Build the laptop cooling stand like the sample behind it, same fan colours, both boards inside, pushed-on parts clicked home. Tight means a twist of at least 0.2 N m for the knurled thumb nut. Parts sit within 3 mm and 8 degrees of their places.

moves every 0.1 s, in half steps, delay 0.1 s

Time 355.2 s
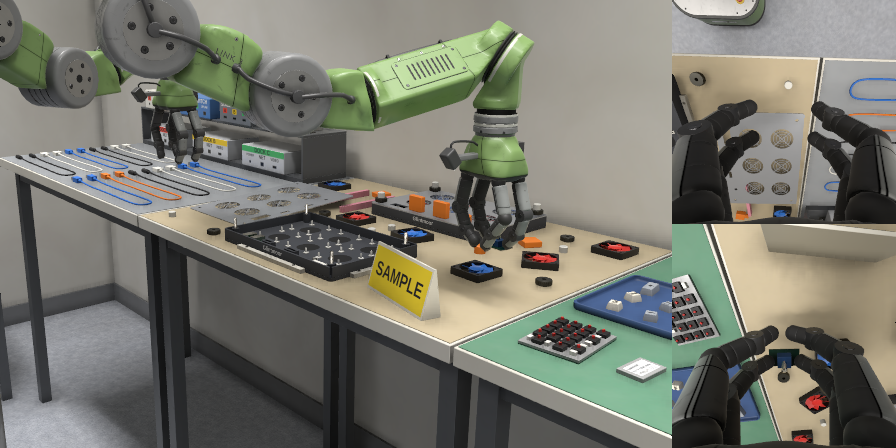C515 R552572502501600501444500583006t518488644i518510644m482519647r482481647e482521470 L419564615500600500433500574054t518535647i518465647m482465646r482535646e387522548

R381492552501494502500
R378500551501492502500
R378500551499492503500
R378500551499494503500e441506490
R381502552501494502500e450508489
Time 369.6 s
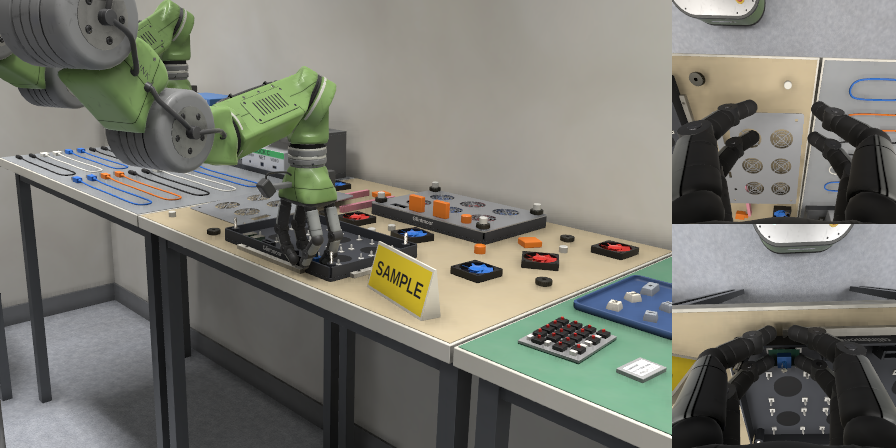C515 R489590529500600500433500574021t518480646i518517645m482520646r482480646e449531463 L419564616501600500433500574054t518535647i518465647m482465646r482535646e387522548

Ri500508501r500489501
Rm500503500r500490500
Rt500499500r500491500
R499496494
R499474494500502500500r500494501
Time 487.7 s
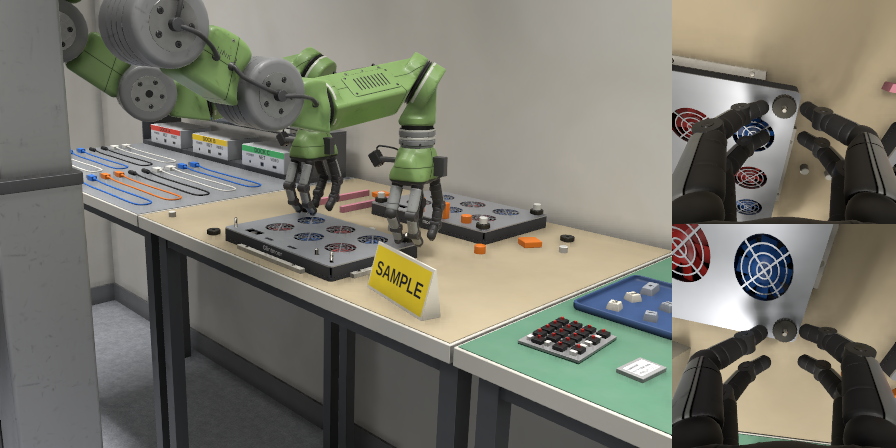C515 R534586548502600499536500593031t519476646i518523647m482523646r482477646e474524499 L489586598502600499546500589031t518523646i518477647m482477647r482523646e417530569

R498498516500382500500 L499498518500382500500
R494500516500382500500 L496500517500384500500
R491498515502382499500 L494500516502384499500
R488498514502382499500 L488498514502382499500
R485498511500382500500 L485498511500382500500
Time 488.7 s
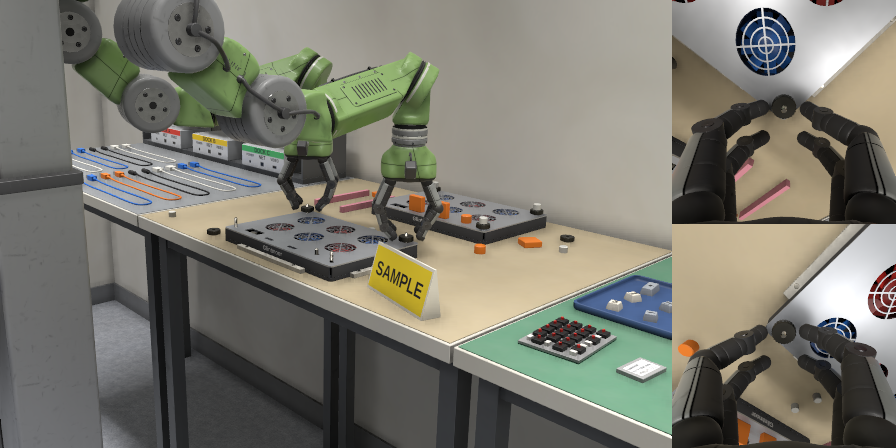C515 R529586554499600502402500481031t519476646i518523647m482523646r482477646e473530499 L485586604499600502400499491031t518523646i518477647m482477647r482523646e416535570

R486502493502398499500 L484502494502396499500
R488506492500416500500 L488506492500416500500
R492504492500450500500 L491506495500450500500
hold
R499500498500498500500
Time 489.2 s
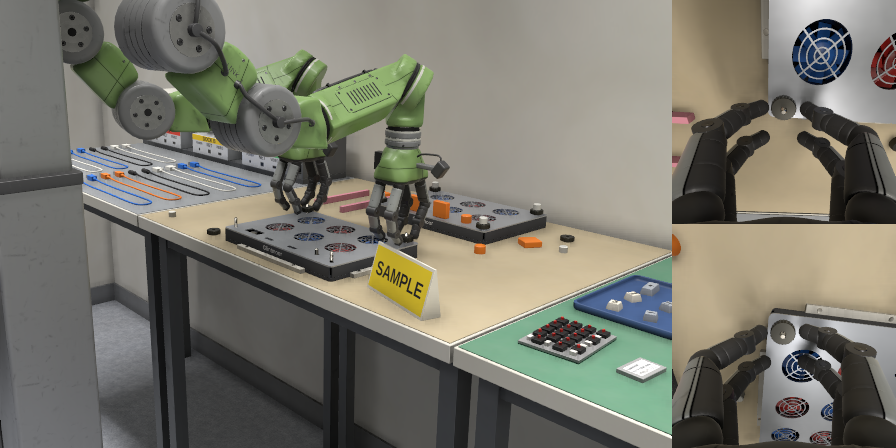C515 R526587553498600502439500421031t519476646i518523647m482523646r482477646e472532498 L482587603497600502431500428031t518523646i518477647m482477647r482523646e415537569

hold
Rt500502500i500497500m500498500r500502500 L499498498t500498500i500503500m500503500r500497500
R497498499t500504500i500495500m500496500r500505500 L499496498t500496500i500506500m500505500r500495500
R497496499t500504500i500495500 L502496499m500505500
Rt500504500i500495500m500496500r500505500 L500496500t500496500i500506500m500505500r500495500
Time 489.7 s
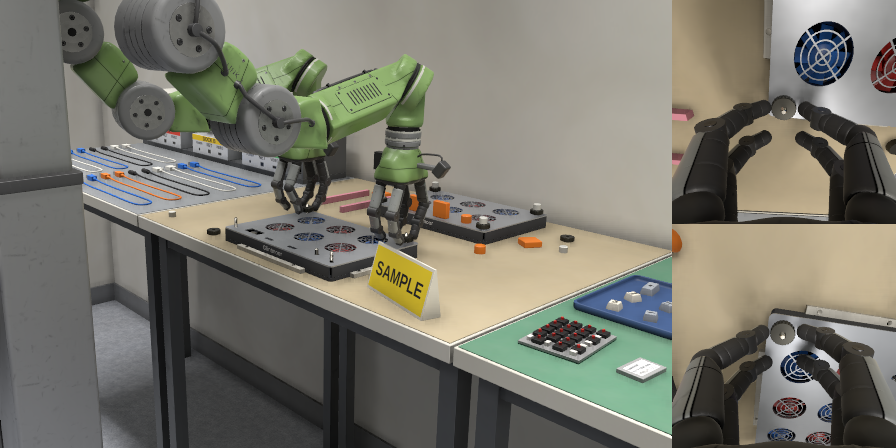C515 R526586553498600502439500421024t519479646i518519647m482520646r482481646e472532498 L482587603497600502431500428024t518520646i518480647m482481647r482519647e415537569

Rt500499500i500496500m500496500r500504500 Lt500496500i500501499m500504500r500496500
Rt499500500i500499499m500499500r500501500 Lt500496499i500508497m500506498r500494498
Rt500505498i500492497m500494498r500506498 L499498498t500491497i500515494m500512495r500488495
Rt500511496i500484494m500487495r500513494 Lt500487494i500522491m500517492r500483492
R500498500t500515495i500480492m500483493r500518492 Lr500487494
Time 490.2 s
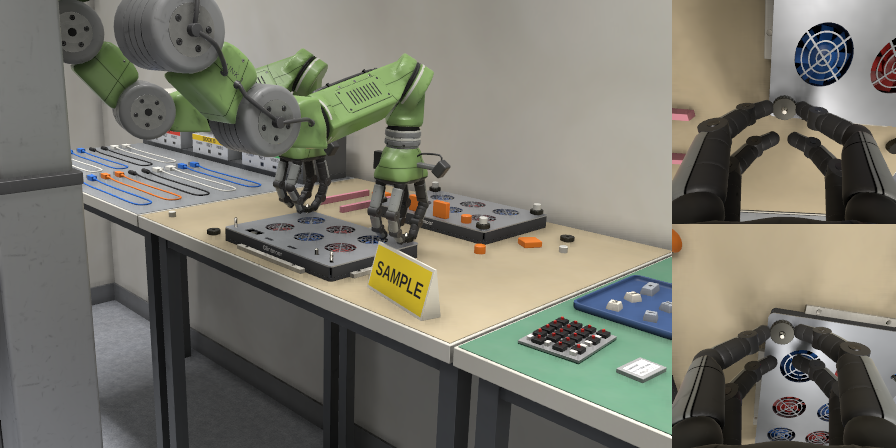C515 R526586552498600502439500421021t519481646i518517646m482512644r482489644e472532498 L482586603497600502431499428020t518518646i518482647m482493642r482507642e415537569

Rt500513495r500513494 Lt500486494i500522491m500509496r500491496
R500496500500504500500t500513496i500479492r500508497 L499498498499506498500t500486495r500492497
R502498504500532500500 L503498501500532500500
R507498506500566500500t500513495 L506498504500566500500
R511498506499592498500i500479491 L511498504500594500500
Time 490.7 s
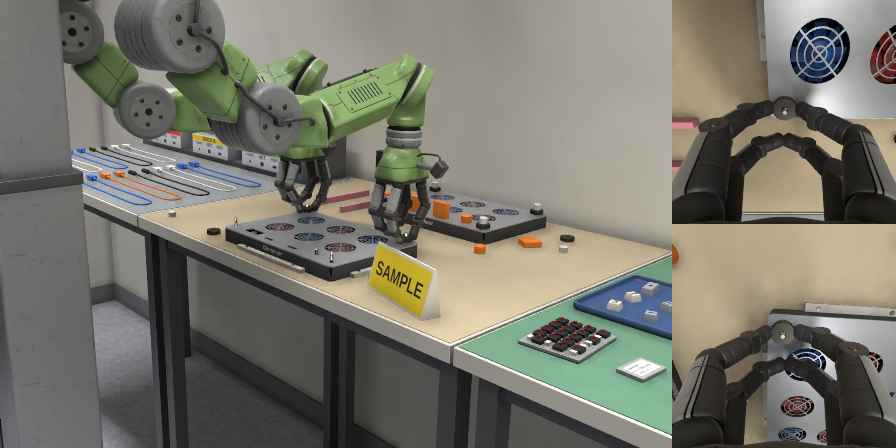C515 R527586553498600502422500438019t519482646i518517647m482507642r482495642e473531499 L483586604498600502416500446019t518518646i518483646m482494642r482506642e416537569

R513498505499608498500 L515498504500608500500
R515498504500616500500 L515498500500616500500
R517498499502618499500 L516498497500618500500
R517498495502618499500 L515498494500618500500
R516498491499618498500 L513498490500616500500
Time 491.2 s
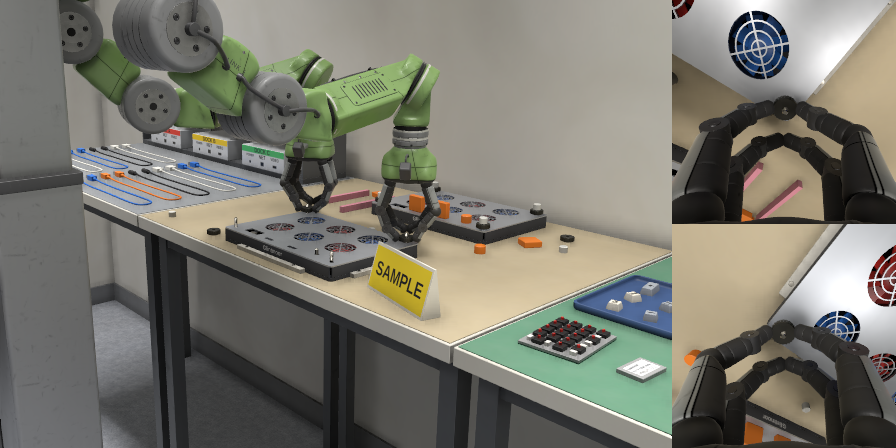C515 R531586554500600503403500525019t518482646i518517647m482507642r482495642e474528500 L487587604500600503406499535019t518518646i518483646m482494642r482506642e417535570

R514498487500616500500 L512498488500616500500
R512498486500616500500 L509498485498618501500
R508498483500618500500 L506498484500618500500
R505498481500618500500 L503498481500618500500
R500498480500616500500 L498498481500618500500
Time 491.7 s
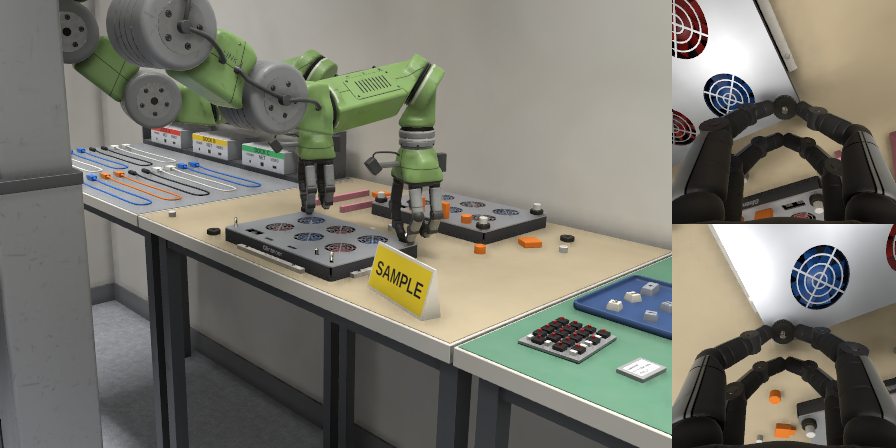C515 R534586551503600501486499599019t519482646i518517647m482507642r482495642e474524499 L490587600502600500496500600019t518518646i518483647m482494642r482506642e418532569

R498498481498616501500 L495498483500618500500
R494498481498618501500e496510495 L491498484500618500500e494480496
R490498482500618500500e493514494 L489498485500616500500e494482496
R487498484500618500500 L486498488500618500500
R484498487500618500500 L485498491500618500500
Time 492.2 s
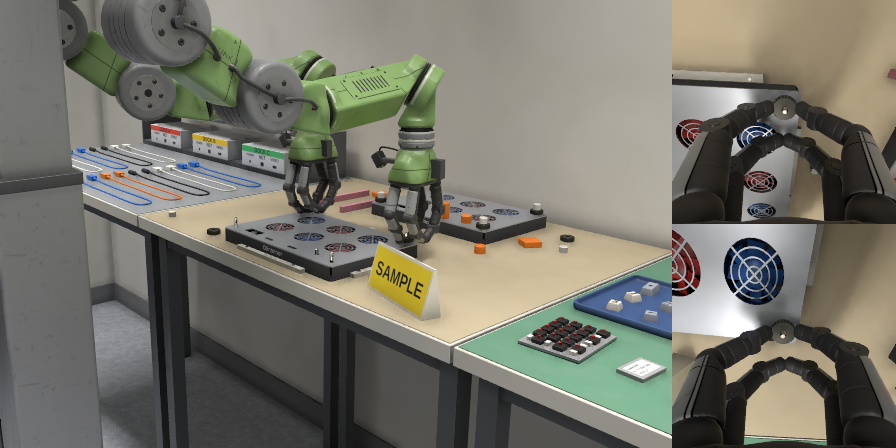C515 R533586547502600498580500560019t519482646i518517647m482507642r482495642e473523498 L487587596501600498586501551019t518518646i518483647m482494642r482506642e416529568

R483498490500616500500 L482498495500618500500
R481498495500616500500 L482498499500618500500
R480498500500616500500 L483498501500616500500
R481498502500618500500 L485498505500618500500
R483498505500618500500 L486498508500618500500
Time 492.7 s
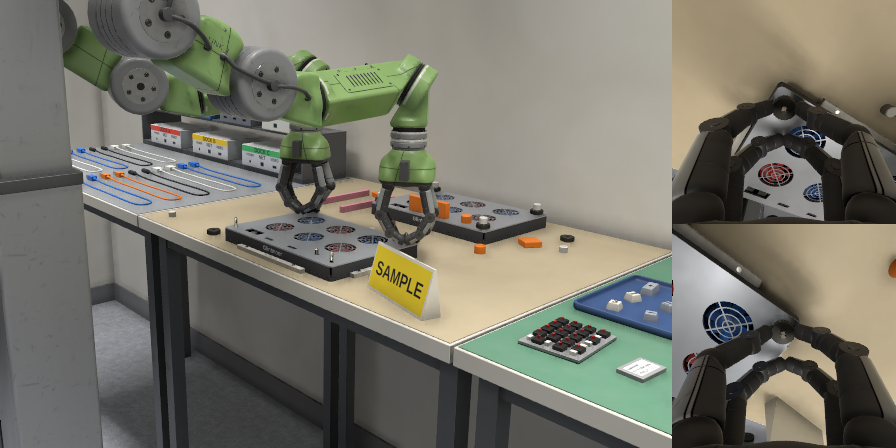C515 R528586546499600497591500460019t519482646i518517647m482507642r482495642e471519496 L483587596498600498587500450019t518517646i518482647m482494642r482506642e413526567

R484498509500616500500 L487498510500616500500
R487498510500604500500e501494502 L491496510500604500500
R491498508502584499500e501496502 L493498509500586500500e501494502
R495498504502550499500 L496498506500550500500
L498498501500518500500
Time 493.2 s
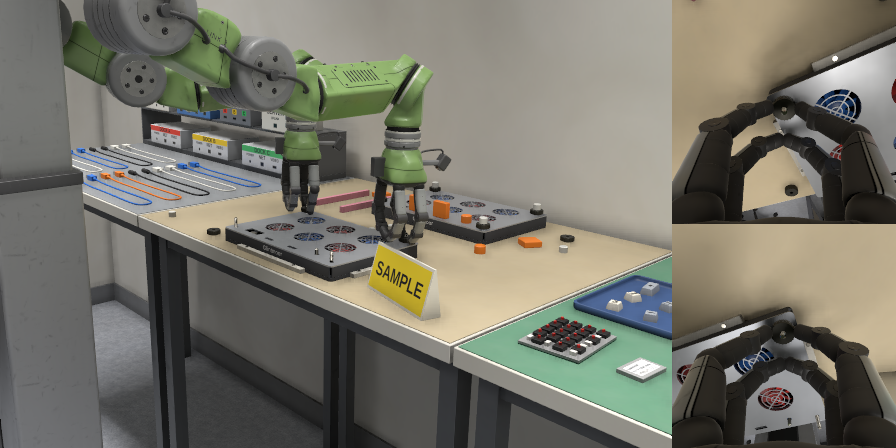C515 R526587548498600499533500406019t519482646i518517647m482507642r482495642e471516497 L481587599497600499523500403019t518517646i518482647m482494642r482506642e412523568

R497496499500504500500
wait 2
Rt500510497i500484494m500494498r500505498 Lt500489496i500517494m500507498r500494498
Rt500503499i500494498m500498499r500502499 Lt500496499i500506498m500502499r500498499
Rt500499500i500501500m500501500r500499500 Lt500501500i500499500m500499500r500501500
Ri500501500m500501500r500499500 Lt500501500i500499500
Rt500499500i500502500m500502500r500498500 Lt500502500i500499500m500498500r500502500
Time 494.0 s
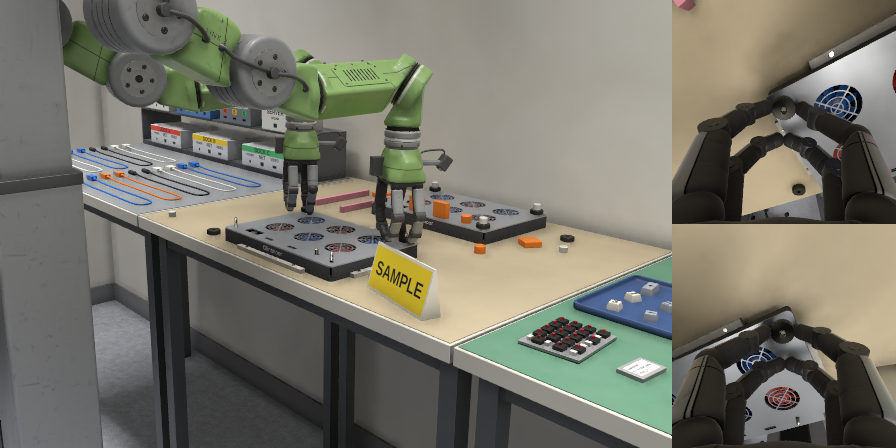C515 R526586548498600499532500405024t519479647i518519647m482509643r482493642e471516497 L481586599497600499522500402024t518519647i518480647m482492643r482507643e413523568

Rt500498500i500502500m500502500r500498500 Lt500502500i500499500m500498500r500502500
Rt500496500i500504500m500504500r500496500 Lt500505500i500496499m500492501r500508501
Rm500505501r500495501 Lt500503500m500489502r500511502
Rt500499500m500509503r500489503 Lm500489503r500512503
Rm500509503r500489503 Li500499500m500492503
R499500498500494500500m500508503r500490503 L497498499500496500500m500495502r500505502
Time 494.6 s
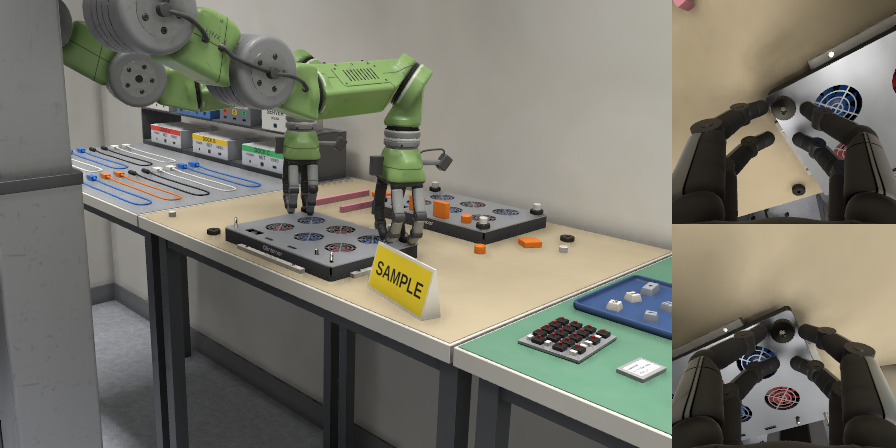C515 R526586548498600499532500405031t519476647i518523647m482517645r482483645e471516497 L481587599497600499522500402031t518523647i518476647m482480646r482520645e413523568

R500496496500468500500m500505501 L500494496500468500500m500497501r500503501e502494499
R502492490500436500500m500503501 L502492490502434499500
R506494489500408500500m500502500r500498500 L505494487502406499500
R510498487500392500500 L507498486500390500500m500499500
R513498490500384500500m500501500r500499500 L512498488500384500500r500501500
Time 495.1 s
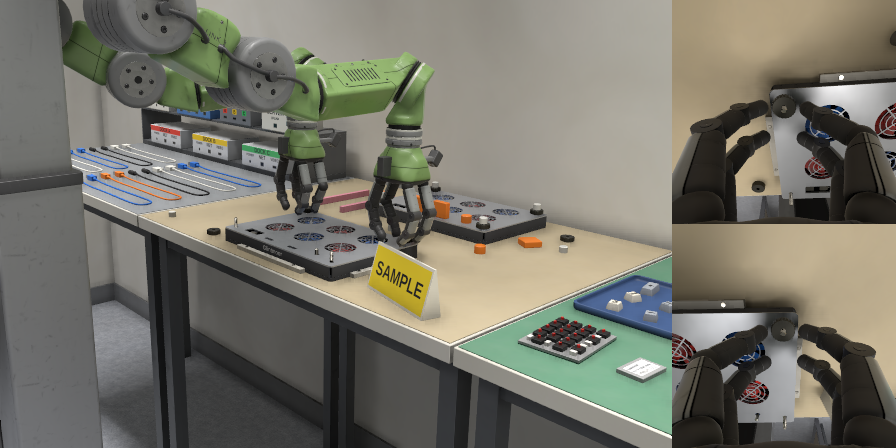C515 R527585546499600498581500441031t519476647i518523647m482523646r482477646e471518496 L482586597498600498575501434031t518523647i518476647m482477647r482523646e413524567

R515500494500382500500e505522502 L516498491500384500500e506508499
R516498497500382500500e503514503 L515498495499382498500e510512502
R515498500500382500500 L514498498499382498500
R514496503500384500500 L514496503502382499500
R514498507500384500500 L513498505500382500500
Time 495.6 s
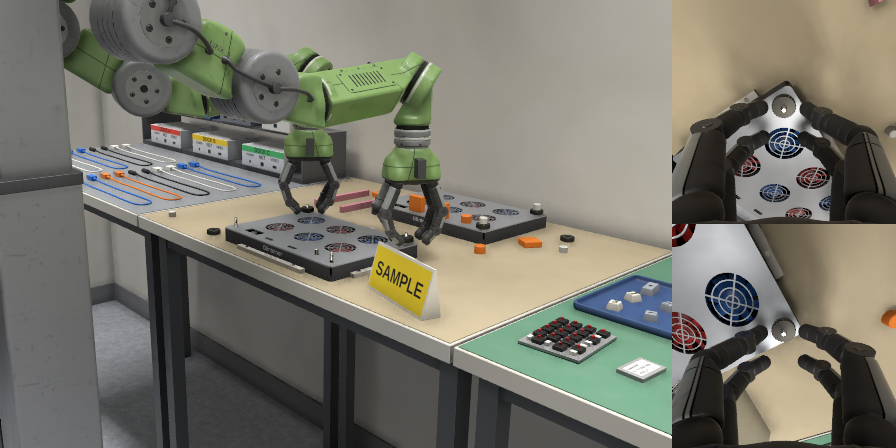C515 R532585546501600498590500543031t519476647i518523647m482523646r482477646e472521497 L487585596500600498594500534031t518523647i518476647m482477647r482524646e415528568

R511498510500382500500 L513500510500384500500
R510498513500382500500 L512500512500384500500
R506498515500382500500 L508498514502382499500
R501498517500382500500 L503498516502382499500
R496498517500382500500 L498498516500382500500
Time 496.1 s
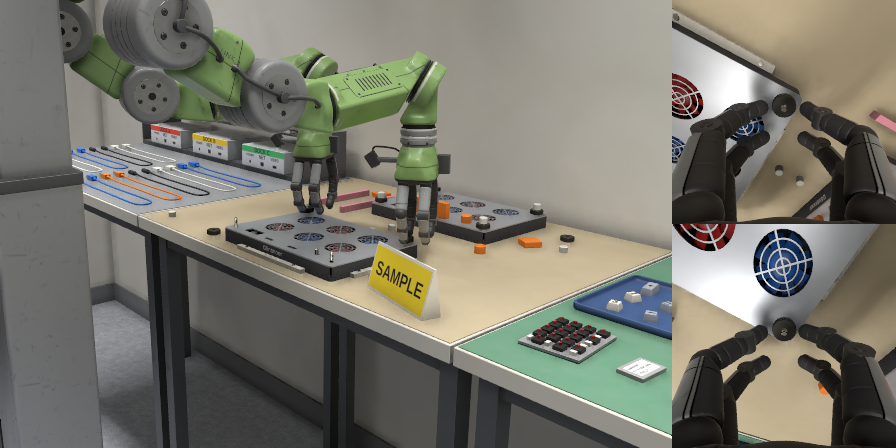C515 R534585549502600499516500599031t519476647i518523647m482523646r482477646e474524499 L490585599502600500526500597031t518523647i518476647m482477647r482524646e417530569

R494500516500384500500 L496498515499384498500
R493498514502384499500 L494500516500384500500
R488498514502382499500 L491500515500382500500
R485498511500382500500 L488498512502382499500
R483498507499382498500 L482498510502382499500
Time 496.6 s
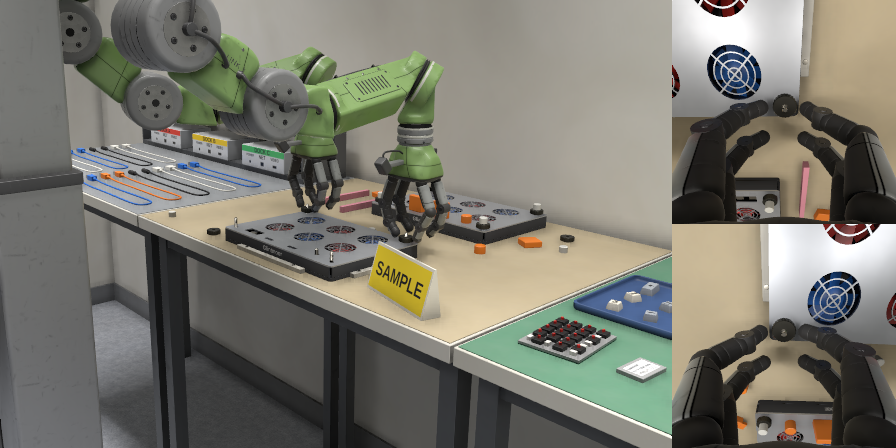C515 R532585554501600502415500553031t519476647i518523647m482523646r482477646e475527500 L488586604501600502421500561031t518523647i518476647m482477647r482524646e418534570

R482498503500382500500 L481498506500382500500
R480498500500382500500 L481498502500382500500e493502499
R481498497500384500500 L481500497500384500500
R482500495500386500500 L481500495500386500500
R486502493500396500500 L484502494502398499500
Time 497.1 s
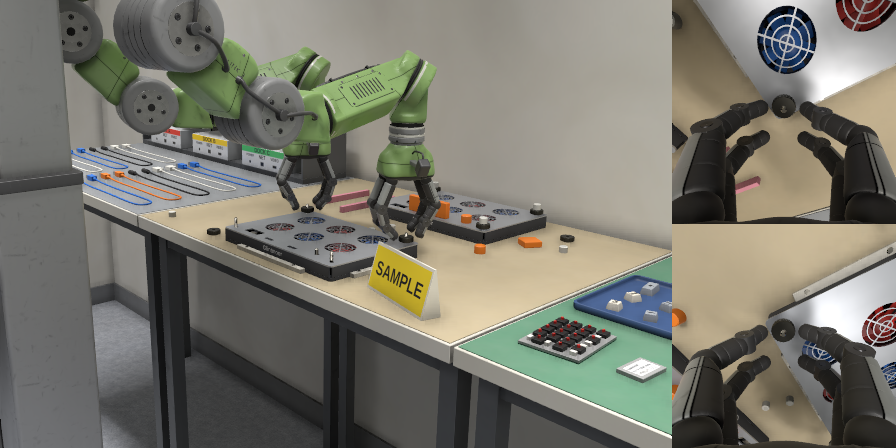C515 R528585554499600502412500452031t519476647i518523647m482523646r482477646e473530499 L483585604498600502408499461031t518523647i518476647m482477647r482524646e416536570

R488506492500414500500 L489506494502416499500
R493504494500450500500 L493506494500450500500
hold
R499498498500498500500
L497498499500500500500
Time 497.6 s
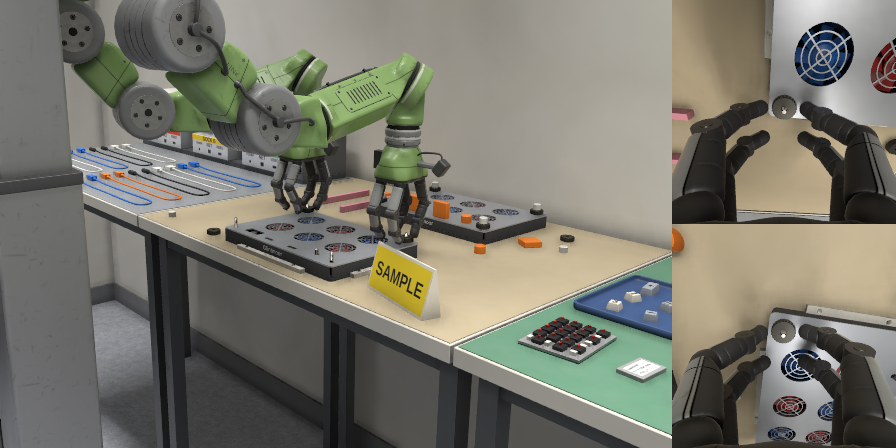C515 R527586553498600501439500421031t519476647i518523647m482523646r482477646e472532499 L482586603497600502431499428031t518523647i518476647m482477647r482524646e415537569

Rt500503500i500496500m500498500r500502500 Lt500497500i500503500m500503500r500498500
Rt500505500i500494500m500495500r500504500 L499498498t500495500i500505500m500505500r500495500
Rt500505500 L500498500t500495500i500505500m500505500
Rt500505500i500495499m500495500r500504500 Lt500495500i500505500m500505500r500495500
Rt500500499i500499499m500496500r500504500 Lt501500500i500505500m500504500r500495500
Rt500500499r500504500 Lt500496499i500505499m500504499r500496499
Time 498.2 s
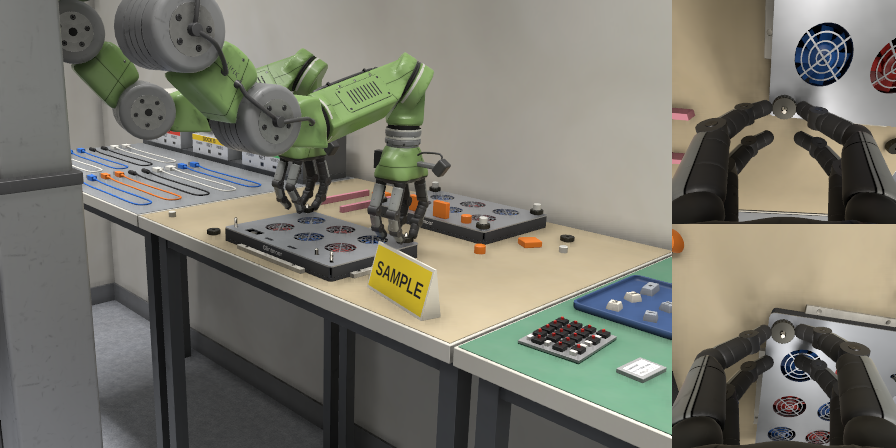C515 R527586553498600502439500421022t519481647i518519647m482518646r482481646e472532499 L482586603497600502431499428022t518519647i518481647m482482647r482518646e415537569

Rt500505499i500493498m500496499r500504499 Lt500491496i500512495m500510496r500490496
Rt500511497i500485495m500489496r500510496 Lt500485494i500518492m500516493r500484493
Rt500516495i500479492m500483493r500516493 Lt500485494i500519492m500515493
Rt500515494i500479491m500485493 Lt500484494i500520492m500510496r500490496
Rt500516494i500478491r500509496
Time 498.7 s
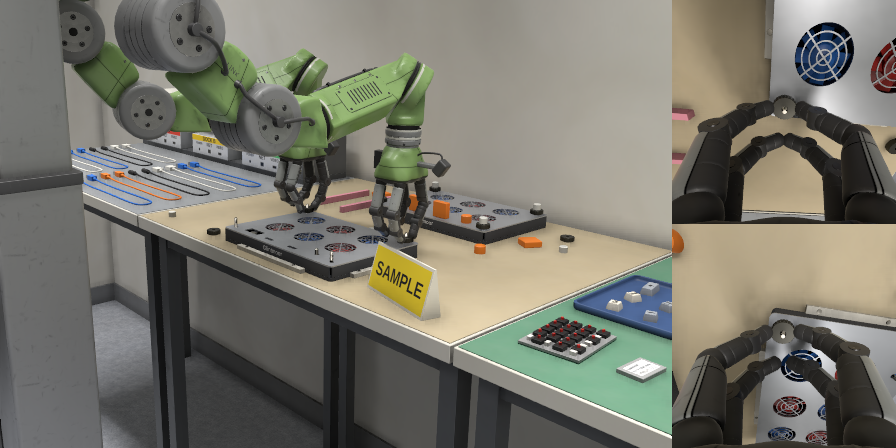C515 R527586553498600501439500421020t519482647i518517646m482505643r482493642e472532499 L482586603497600502431499428019t518518646i518482646m482494642r482506642e415537569

hold
Lt500485494
hold
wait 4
R497500499500506500500 L500498500500506500500
R501500502500534500500 L503498501500532500500
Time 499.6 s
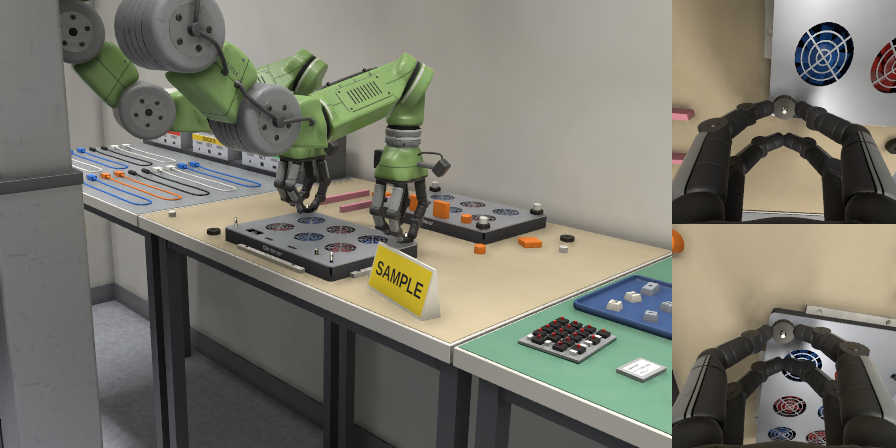C515 R527586553498600502437500422019t519482647i518517646m482505642r482493642e472532499 L482586603497600502430499429019t518518647i518482646m482494642r482506642e415537569

R505498507500564500500 L506498504499564498500
R509498507500592500500 L511498506499592498500
R513498505500610500500 L515498504500610500500
R516498502500616500500 L516498502500616500500
R517500499500618500500 L516498497500618500500
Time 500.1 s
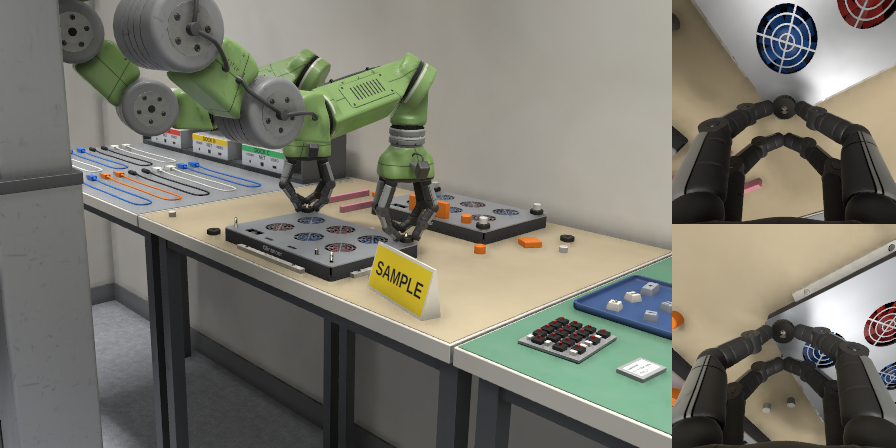C515 R530586554499600502400500493019t519482647i518517646m482505642r482493642e474529500 L485586604499600502400499503019t518518647i518482646m482494642r482506642e417535570

R515500495499618498500 L517498493500618500500
R516500491499618498500 L515498489500618500500
R512498488502618499500 L512498486500618500500
R512498486502616499500 L509498485500616500500
R508500483500616500500 L505498482500616500500
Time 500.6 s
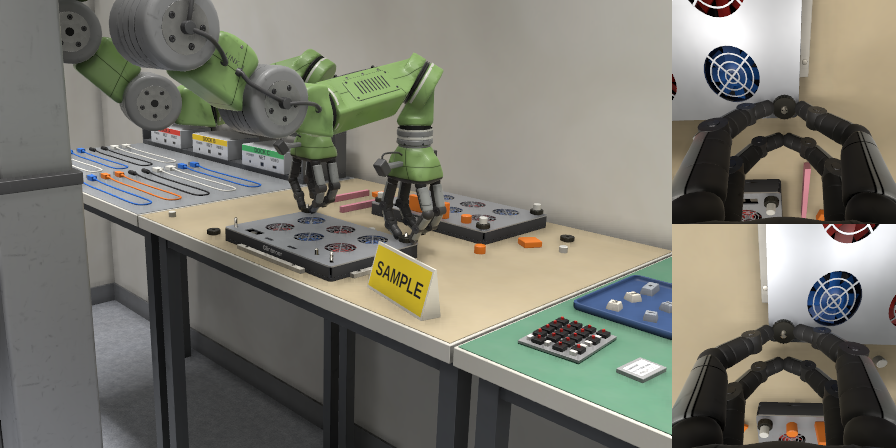C515 R534586552502600502446500584019t519483647i518518647m482505642r482493642e475525500 L489586602502600501455500589019t518517646i518482646m482494642r482506642e418533570

R505500481500618500500 L503498481500618500500
R500500480500618500500 L498498481500618500500
R497500482500618500500e496496495 L495498483500618500500
R494500481500618500500e496494495 L491498484500618500500e497494497
R490498482500618500500 L489498485501618502500
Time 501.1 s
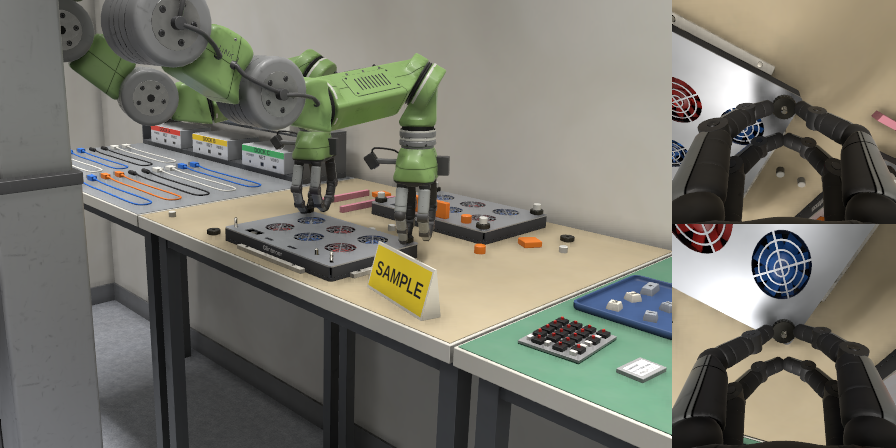C515 R534586548502600499548500588019t519483647i518518647m482505642r482493642e474522498 L489586598502600498556500583019t518517646i518482646m482494642r482506642e417531569

R487500486500618500500 L486498488501618502500
R484500489498616501500 L483498490500618500500
R483500492498616501500 L482498495500616500500
R482500495500618500500 L482498499500616500500
R482500499499618498500 L481498502500618500500i501521491
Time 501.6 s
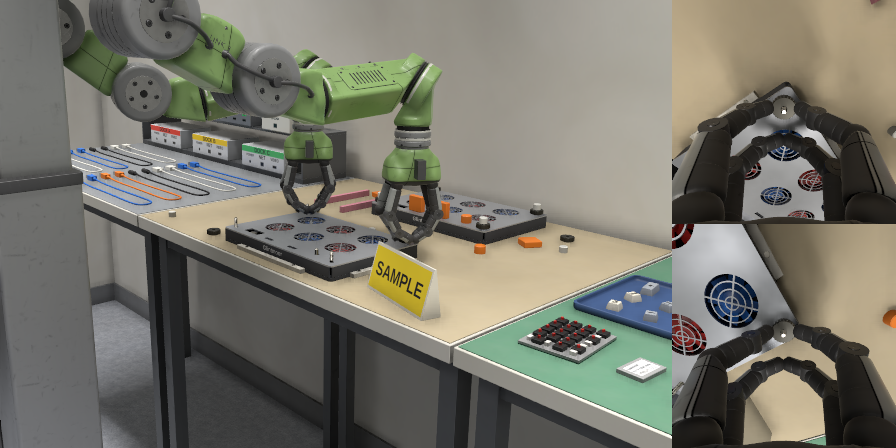C515 R530586546500600498600500501019t519483647i518517647m482505642r482493642e472518497 L485587596500600497600500491019t518517646i518482647m482494642r482506642e414529567

R481500502500618500500 L483498505500618500500
R483500505500618500500e497500499 L484498509501618502500i501521491
R484502509500614500500 L488498512501616502500i501521491
R489502509500604500500 L490498513500604500500i501521491
R491502508500586500500 L493498509500584500500i501521491
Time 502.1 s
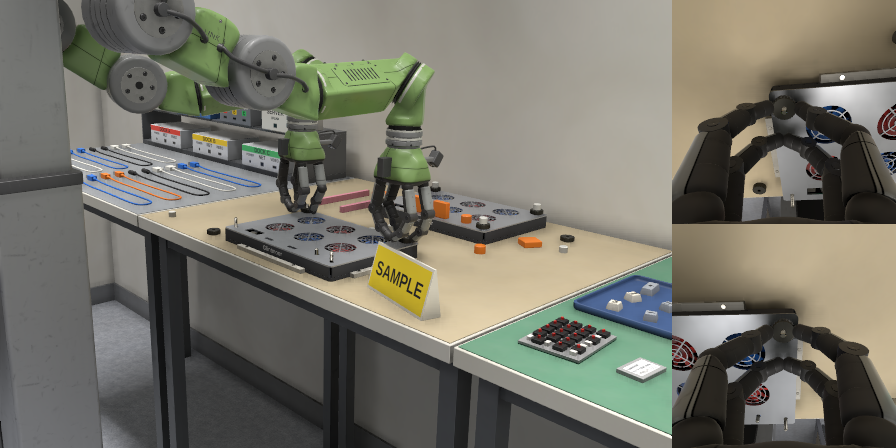C515 R526586548498600499552500415018t519483647i518517646m482505642r482493642e471515496 L481587598497600499543500410019t518517646i518482646m482494642r482506642e413525567

R493502505498550501500 L496498506500550500500i501520491
Ri500480492m500493497r500507497 L499498503500520500500i501521491
R497502499501504502500 Li501521491
Li501520491
Li502520491
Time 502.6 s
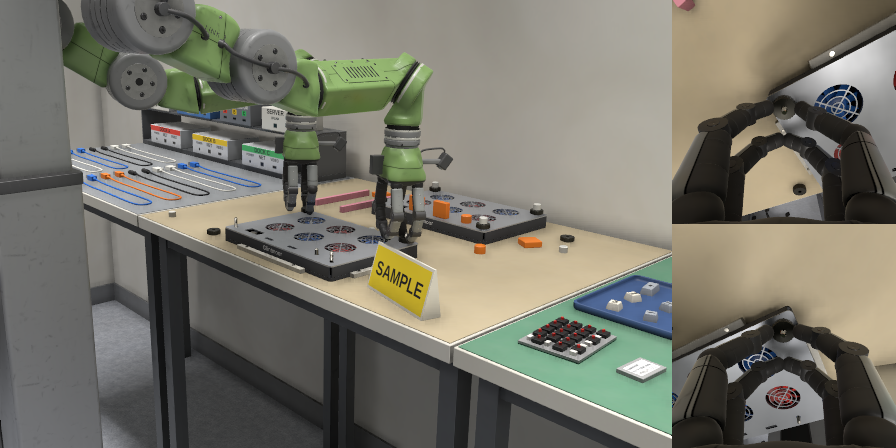C515 R526586549498600499531500405018t519483647i518517646m482505642r482493642e471514497 L481587599497600499521500402019t518517646i518482646m482494642r482506642e413524568

R497502497500498500500t500511496i500485495m500495498r500505498 Lt500489496i501516494m500506497r500495497
Rt500504498i500495498m500498499r500502499 Lt500496499i500505498m500502499r500498499
Rt500499500i500501500m500501500r500499500 Lt500501500i500499500m500499500r500501500
Rt500499500i500501500m500501500r500499500 Lt500501500i500499500r500501500
Rt500499500i500502500m500502500r500498500 Lt500502500i500499500m500498500r500502500
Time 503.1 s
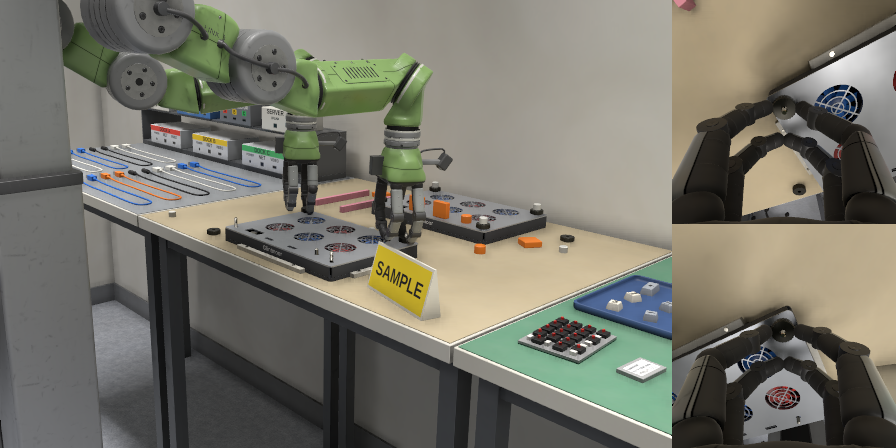C515 R526586548498600499532500405023t519480647i518519647m482507643r482491643e471514497 L481586599497600499522500402023t518520647i518480647m482493643r482508643e413524568

Rt500498500i500502500m500502500r500498500 Lt500502500i500498500m500498500r500502500
Rt500495500i500505500m500508501r500493501 Lt500505499i500495500m500492501r500508501
R500498500i500504500m500512503r500490503 Lt500504500m500488503r500511503
Rt500498500m500512503r500489503 Lt500502500i500498500m500488503r500511503
Rm500509503r500492503 Lm500491502r500508502
R499498498500494500500t500501499r500495501 L497498499500494500500m500495501r500505501
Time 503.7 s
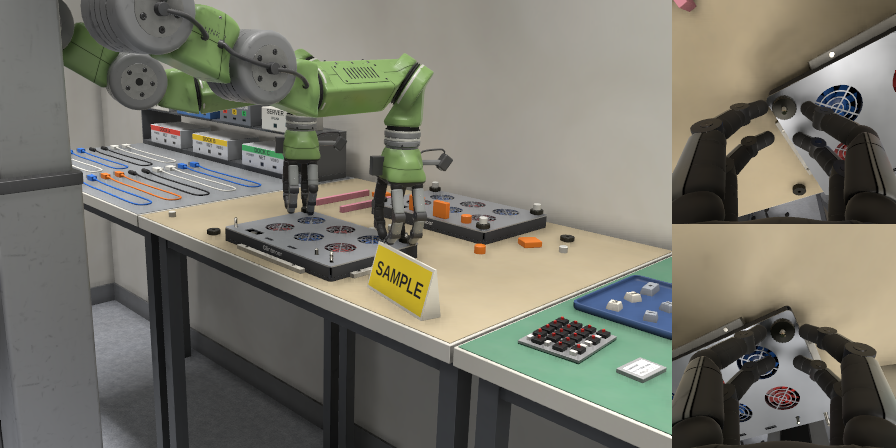C515 R526586548497600499532500405032t519475647i518523647m482520646r482480646e471514497 L481586599497600499522500402032t518524647i518476647m482480646r482520645e413524568

R500492496500468500500m500503501r500497501 L499494494500466500500m500497501r500503501
R503488492500436500500m500502500 L500492489500434500500r500502501
R506492489500408500500 L505494487502406499500
R510496487500392500500r500499500e502524499 L508498488502390499500e504498498
R513498490500384500500 L512498488500384500500e507494501
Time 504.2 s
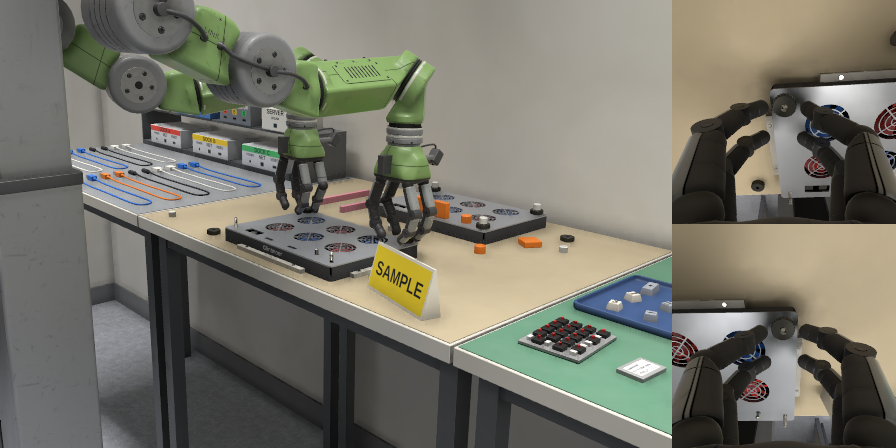C515 R527585546498600498581500441031t519476646i518523647m482523647r482477647e471517496 L482585597498600498576501435032t518524647i518476647m482477647r482523647e413525567

R515500494500384500500 L513498490500384500500
R516500497500382500500 L515498495499382498500
R516498502502382499500 L517498499501382497500
R514500503500382500500 L514500503500382500500
R514498507500382500500 L513498505500384500500
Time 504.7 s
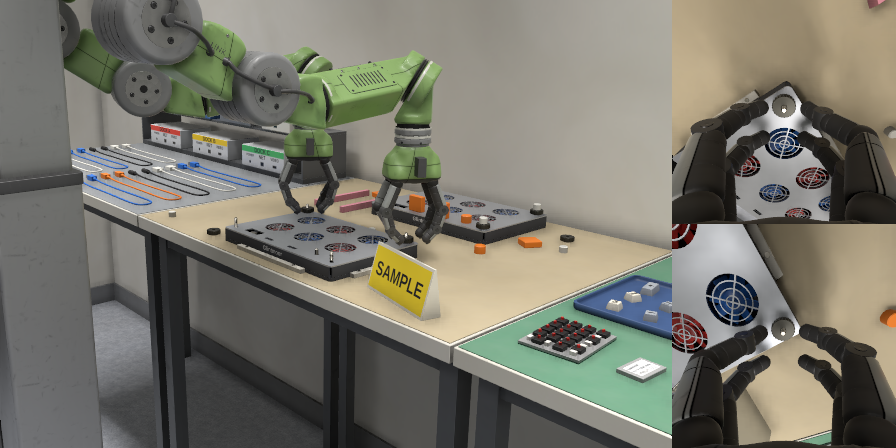C515 R532585546501600498590500543031t519476646i518523647m482523647r482477647e472522497 L487585596500600498594500535032t518524647i518476647m482477647r482523647e415528568

R511498510500382500500 L512498508500384500500
R507500512500384500500 L511498510502382499500
R505498515500384500500 L506500515502382499500
R503498516500382500500 L503500516499384498500
R498498516502382499500 L501498517499382498500
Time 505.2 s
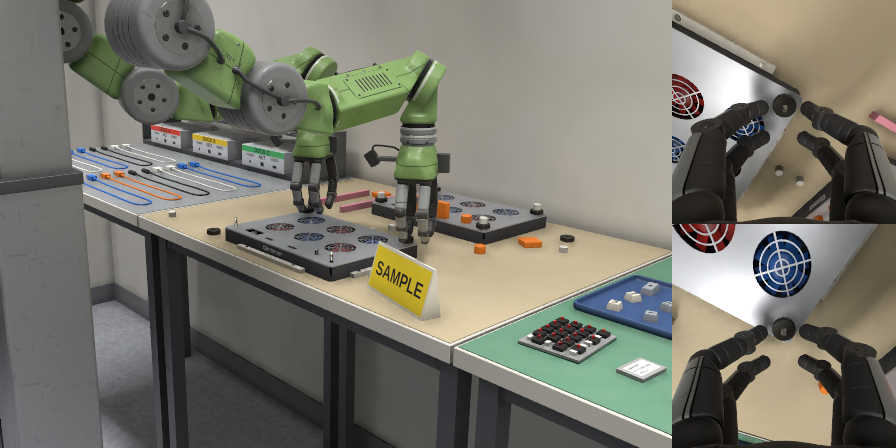C515 R534585550502600500506500600031t519476646i518523647m482523647r482476647e475525499 L490585599502600500515500599032t518524647i518476647m482477647r482523647e418531569

R494500516502382499500 L496498517500382500500
R491500515500382500500 L491498515500384500500
R488498514499384498500 L488498514500384500500
R485498511500384500500 L488500512500382500500
R483500507500382500500 L484500509502382499500
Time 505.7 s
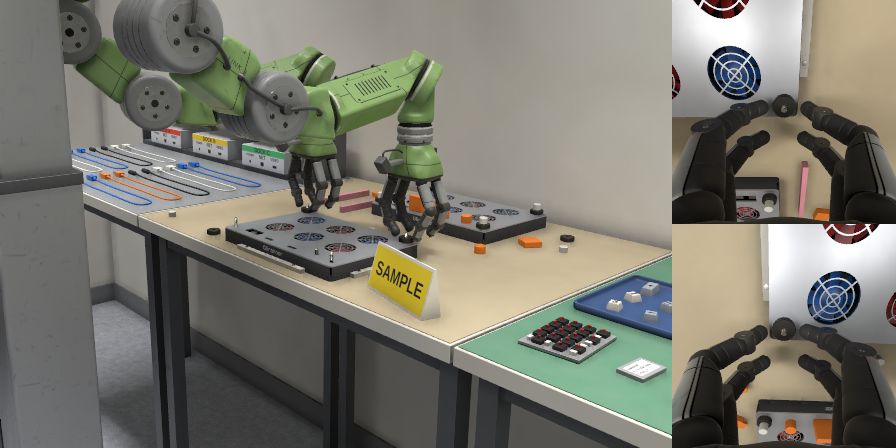C515 R532585554501600502415500553031t519476646i518523647m482523647r482476647e475528500 L488585604501600502421500561032t518524647i518476647m482477647r482523647e418534570

R483500505500382500500 L483498505502384499500
R481498502500382500500 L481498502500384500500
R481498497500384500500 L482498499500384500500
R482500493500386500500 L481500495500384500500
R485504491500396500500 L484504494500396500500
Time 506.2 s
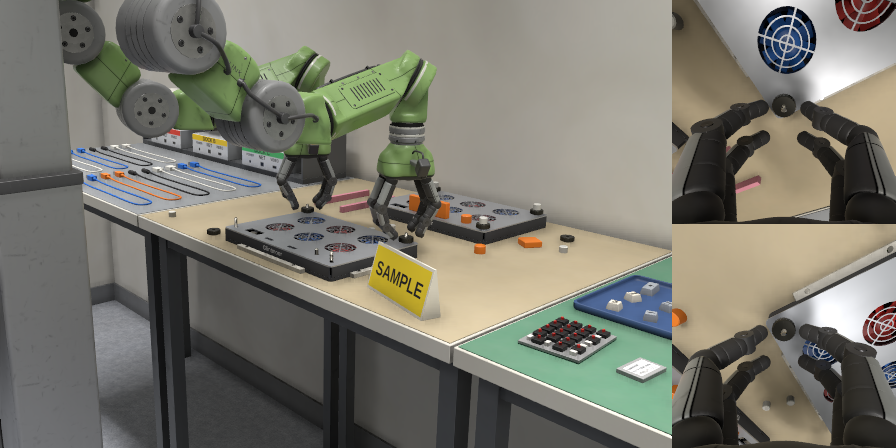C515 R528585554499600502412500452031t519476646i518523647m482523647r482476647e473531499 L483585604498600502408499460032t518524647i518476647m482477647r482523647e416537570

R489506490500414500500 L489506494500416500500
R493504494500450500500 L494504496500450500500
R497502497500482500500 L497500497
hold
hold
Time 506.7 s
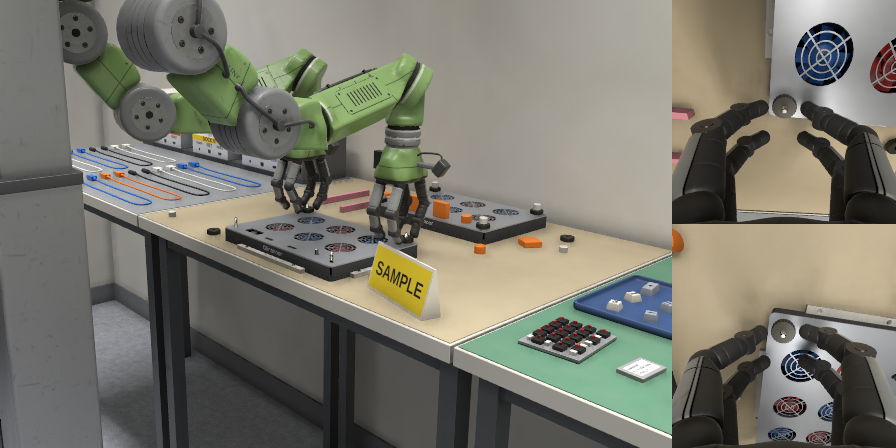C515 R527586553498600501439500421031t519476646i518523647m482523647r482476647e472533499 L482586603497600501431499428031t518524647i518476647m482477647r482523647e415538569

R497498499t500502500i500497500m500497500r500503500 L497500499t500497500i500503500m500503500r500497500
Rt500504500i500494500m500495500r500505500 L497502499t500494500i500505500m500505500r500495500
Rm500495500 Li500505500m500505500
Rt500504500i500494500m500495500r500505500 Lt500494500i500505500m500505500r500495500
Rt500504500m500496500r500505500 Lt500498499i500504499m500503499r500497499
Rt500502499i500495498m500496499r500503499 Lt500493497i500511496m500509497r500491497
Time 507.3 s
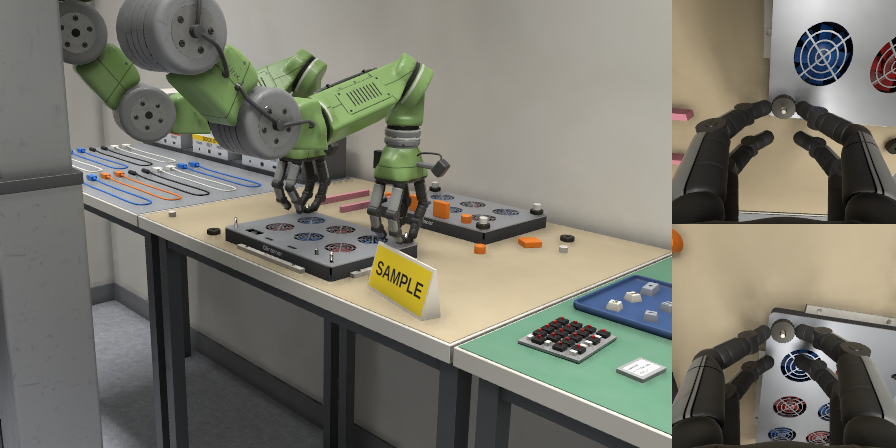C515 R526586553498600501438500421022t519480646i518519647m482518647r482482647e472533499 L482587603497600501431499428022t518518647i518480647m482483647r482518647e415538569

Rt500507497i500487495m500490496r500509496 Lt500488495i500518493m500515494r500485494
Rt500512495i500480491m500484493r500515493 Lt500486494i500520491m500516493r500484493
Rt500513495i500480491m500485493r500515493 Lt500485495i500521492m500512495r500488495
R500498500500506500500t500513495i500479491m500490495 L500498500502504499500
R503498503500532500500m500492497r500508497 L503498501500532500500
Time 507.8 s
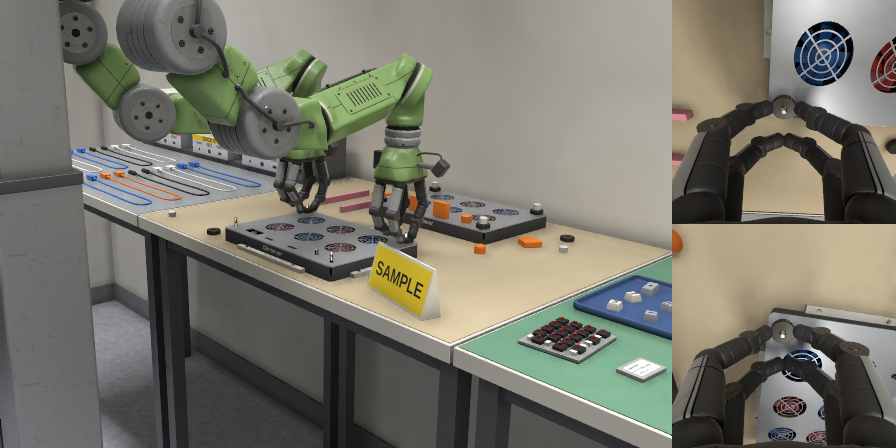C515 R526586553498600501438500422019t519482646i518517646m482506642r482494642e472533499 L482587603497600502431499428019t518517646i518482646m482494642r482506642e415538569

R507498506500564500500 L506498504500566500500t500485494
R511498506500592500500 L511498506500594500500
R514500507502610499500e507496506 L515498504500608500500e508486503
R516500502502616499500e503504503 L517498499500614500500t500487494i500520492m500506497r500494497e508482503
R515504500500616500500t500505499i500487496m500498499r500503499 L518500497500616500500
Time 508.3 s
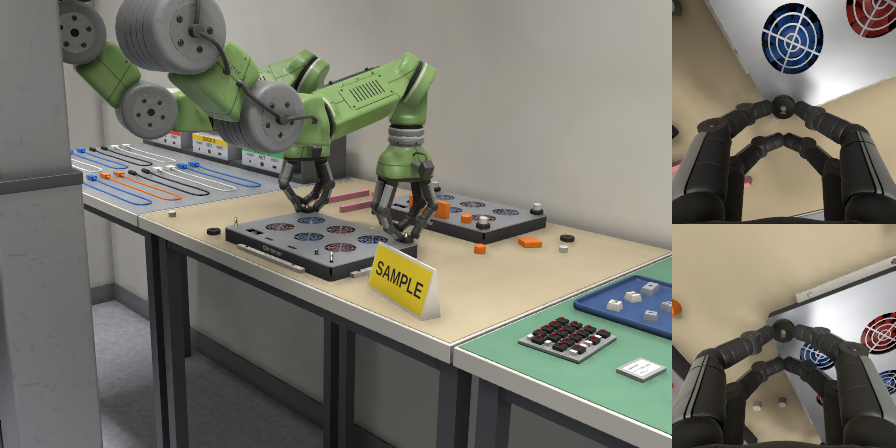C515 R529585554500600503401500483010t518487644i518514645m482505642r482494642e474531500 L485586604499600503400499492019t518516647i518481647m482494642r482506642e417535570

R517504495500616500500t500504499i500487496m500496499r500504499 L517500493498618501500
R516504491500618500500t500505499i500486495m500495498r500506498 L515498489498618501500
R514506487500618500500t500506498i500484494m500493497r500507497 L513498486500618500500t500486495i500521492m500508497r500492497
R513506484500618500500t500507497i500483493m500492496r500508496 L510498483500618500500
R509506481502618499500 L505498482500618500500
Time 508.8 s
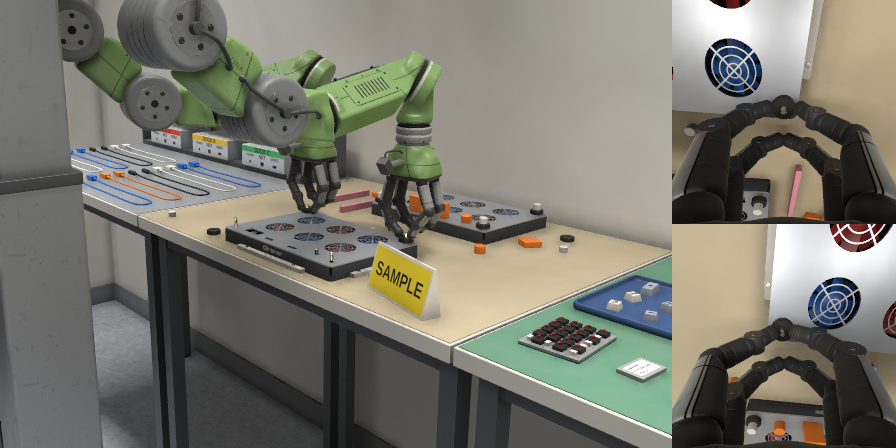C515 R533585553502600501437500578010t519487644i518513645m482506643r482494643e475528500 L489587603502600502445500584019t518517647i518482647m482494642r482506642e418533570

R505506481502616499500 L503498481500616500500
R502506480500616500500 L498498481500616500500i500519492m500507497r500493497
R498506479500618500500 L494500481500618500500t500487495i500518493m500505498r500495498
R493506479499618498500 L490500482500618500500i500517494r500496498
R489506481499618498500 L487498484501618502500t500488495i500516494m500504498
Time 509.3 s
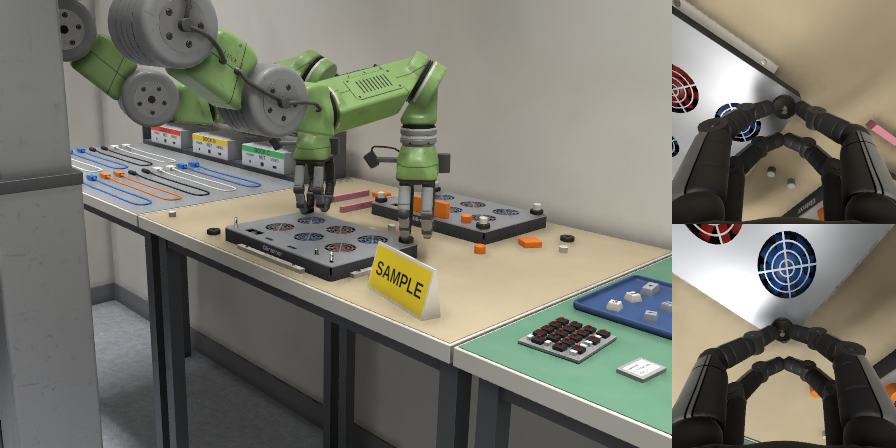C515 R534585549502600500538500592010t519487644i518513645m482506643r482494643e474524499 L489587598502600499547500588019t518517647i518482647m482494643r482506643e417531569

R486506482498618501500 L486498487499616503500m500503498r500497498
R483506486498616501500 L483498490498616501500i500515494
R480506489500616500500 L481498495500618500500i500516494m500504498r500496498
R477506492500618500500 L481498497500618500500t500486494i500518493m500506497r500494497
R477506497498618501500 L481498502500616500500t500485494i500520492m500508497r500492497
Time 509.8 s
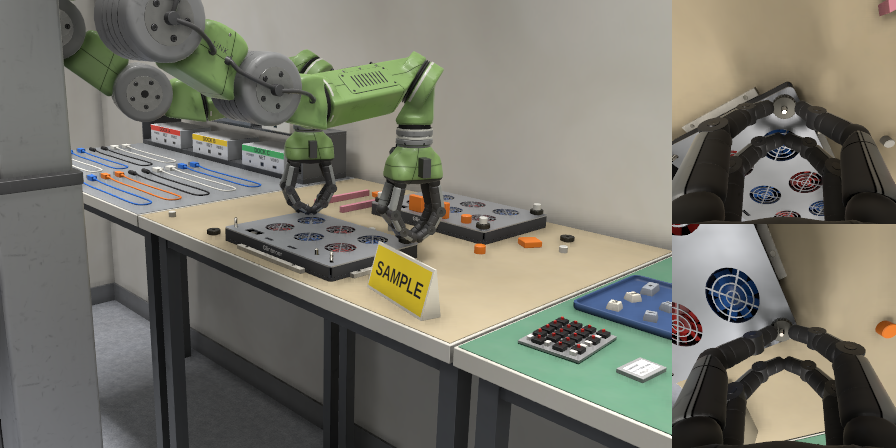C515 R531585546500600498599500512010t518487644i518512645m482506643r482494643e472520497 L485587595500600497600500501019t519518647i518482647m482494643r482506642e414528567

R479506502498618501500 L483498505500616500500
R481506506498616501500 L484498509500618500500
R482506508498614501500 L488498512500616500500m500508496
R485506511500604500500 L490498513500604500500m500507496
R490506511500586500500e501496502 L494498511500584500500
